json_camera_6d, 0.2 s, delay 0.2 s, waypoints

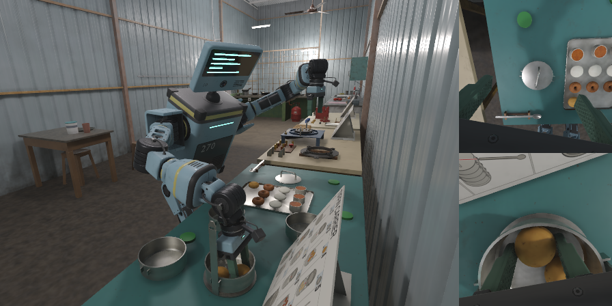R 31 320 687, 15 97 21, -50 26 -82, 50. L 416 -200 1224, 3 96 28, -65 23 -72, 110. Base. Camera 534, -3 -96 -28
{"right": {"position": [0.031, 0.320, 0.687], "rotation": [0.850, -0.021, -0.527, -0.504, 0.260, -0.824], "gripper": 0.050}, "left": {"position": [0.416, -0.200, 1.224], "rotation": [0.760, 0.159, -0.631, -0.650, 0.234, -0.724], "gripper": 0.110}, "base": [0.000, 0.000, 0.000]}

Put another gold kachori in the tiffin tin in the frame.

{"right": {"position": [0.031, 0.329, 0.689], "rotation": [0.856, -0.025, -0.516, -0.493, 0.260, -0.830], "gripper": 0.049}, "left": {"position": [0.416, -0.200, 1.224], "rotation": [0.760, 0.160, -0.629, -0.649, 0.231, -0.725], "gripper": 0.110}, "base": [0.000, 0.000, 0.000]}
